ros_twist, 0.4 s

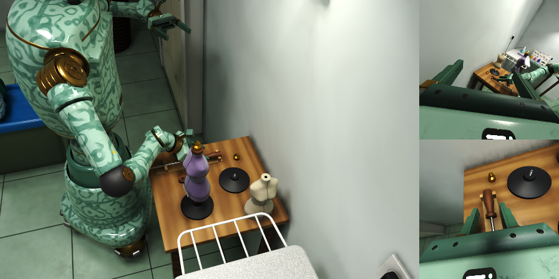R 460 -151 49, 76 20 -61, 24 -97 -2, 46. L 363 253 313, 67 -74 -7, -72 -67 16, 110. Base. Camera 428 -1039 1093, 4 68 -74, 100 -3 3

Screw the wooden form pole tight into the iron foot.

right_twist: {linear: {x: 0.027, y: 0.007, z: -0.052}, angular: {x: 0.00, y: 0.00, z: 0.00}}
right_gripper: {position: 0.046}
left_twist: {linear: {x: 0.000, y: 0.000, z: 0.000}, angular: {x: 0.00, y: 0.00, z: 0.00}}
left_gripper: {position: 0.110}
cmd_vel: {linear: {x: 0.000, y: 0.000}, angular: {z: 0.000}}
